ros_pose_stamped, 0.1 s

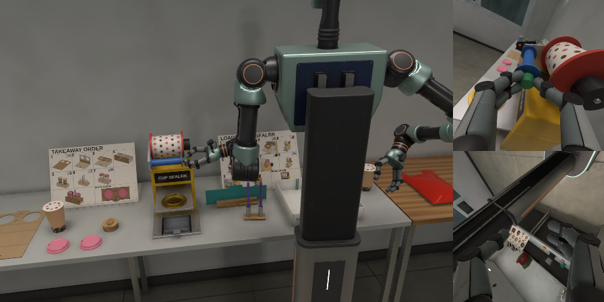R 98 -275 1032, -59 55 -59, -5 -75 -66, 63, tips 0 -41 145, 12 39 147, -12 40 147. L 320 496 1063, -6 98 -17, 93 12 35, 15, tips 0 16 145, 12 -15 146, -12 -17 146. Base. Camera -1133 352 1760, 91 -2 -42, -3 -100 -3
right_pose: {position: {x: 0.0975, y: -0.2751, z: 1.0320}, orientation: {x: -0.886, y: -0.090, z: 0.300, w: 0.343}}
right_gripper: {position: 0.0630}
right_thumb: {thumb_x: 0.0000, thumb_y: -0.0407, thumb_z: 0.1450}
right_index: {index_x: 0.0115, index_y: 0.0392, index_z: 0.1467}
right_middle: {middle_x: -0.0115, middle_y: 0.0395, middle_z: 0.1466}
left_pose: {position: {x: 0.3203, y: 0.4957, z: 1.0631}, orientation: {x: -0.417, y: -0.643, z: -0.518, w: 0.381}}
left_gripper: {position: 0.0150}
left_thumb: {thumb_x: 0.0000, thumb_y: 0.0158, thumb_z: 0.1447}
left_index: {index_x: 0.0115, index_y: -0.0153, index_z: 0.1465}
left_middle: {middle_x: -0.0115, middle_y: -0.0172, middle_z: 0.1463}
base: {forward: 0.0000, left: 0.0000, turn_left: 0.000}

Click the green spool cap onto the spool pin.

right_pose: {position: {x: 0.0976, y: -0.2755, z: 1.0319}, orientation: {x: -0.886, y: -0.091, z: 0.299, w: 0.343}}
right_gripper: {position: 0.0632}
right_thumb: {thumb_x: 0.0000, thumb_y: -0.0409, thumb_z: 0.1451}
right_index: {index_x: 0.0115, index_y: 0.0400, index_z: 0.1466}
right_middle: {middle_x: -0.0115, middle_y: 0.0404, middle_z: 0.1466}
left_pose: {position: {x: 0.3200, y: 0.4917, z: 1.0635}, orientation: {x: -0.416, y: -0.643, z: -0.518, w: 0.381}}
left_gripper: {position: 0.0183}
left_thumb: {thumb_x: 0.0000, thumb_y: 0.0178, thumb_z: 0.1448}
left_index: {index_x: 0.0115, index_y: -0.0178, index_z: 0.1464}
left_middle: {middle_x: -0.0115, middle_y: -0.0198, middle_z: 0.1462}
base: {forward: 0.0001, left: -0.0001, turn_left: 0.000}
